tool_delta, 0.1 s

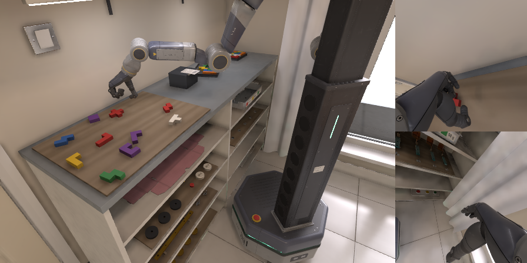R 714 702 1131, 0 100 -1, -22 1 97, 96, tips 15 -12 123, 21 106 124, 4 106 125, -13 107 122, -28 104 102. L -328 404 863, 1 100 0, 99 -1 -13, 28, tips 16 -17 107, 16 -76 108, 6 -44 74, -10 -40 66, -22 -39 59. Base. Camera 1327, -2 56 83, 100 4 0

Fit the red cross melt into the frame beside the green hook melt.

R500500500t500500500 L461484509501500485499t500500500m500500499r500500500l500500500 B500500500
